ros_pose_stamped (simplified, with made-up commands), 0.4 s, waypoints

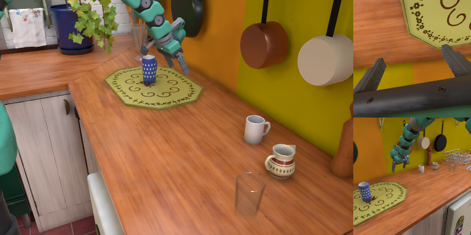R 740 -51 162, 45 -3 -90, 4 100 -1, 99. Camera 126 -937 528, 50 73 -48, 83 -56 0
pose: {position: {x: 0.7396, y: -0.0509, z: 0.1617}, orientation: {x: 0.018, y: 0.973, z: -0.010, w: 0.229}}
gripper: {position: 0.0995}

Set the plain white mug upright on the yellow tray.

pose: {position: {x: 0.7443, y: -0.2068, z: 0.1464}, orientation: {x: 0.157, y: 0.954, z: -0.047, w: 0.251}}
